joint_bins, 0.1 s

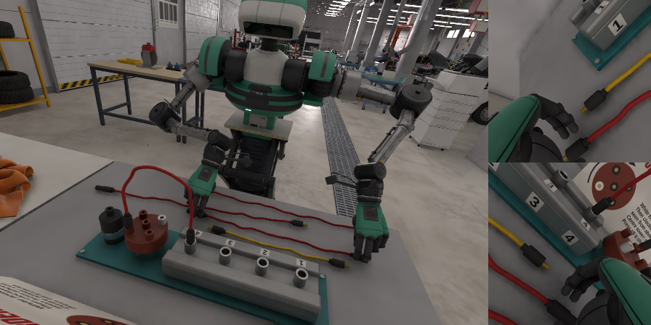R joints 42 29 -64 109 10 -87 58, 465 -59 31, 1 -15 -99, 100 4 0, 32, tips 15 23 124, 24 70 125, 6 70 125, -10 40 66, -22 39 60. L joints 70 86 -96 112 35 -41 54, 447 413 32, 0 16 -99, -100 -3 0, 32, tips 15 -23 125, 24 -70 126, 6 -71 125, -10 -40 66, -21 -39 60. Torso joints 285. Base. Camera 989 176 523, -86 -19 -48, -28 95 11

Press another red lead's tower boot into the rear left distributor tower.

127 128 127 126 127 130 128 84 128 128 128 128 128 128 128 128 128 128 128 128 128 128 128 127 126 127 126 126 129 130 85 128 128 128 128 128 128 128 128 128 128 128 128 128 128 128 128 128 128 128
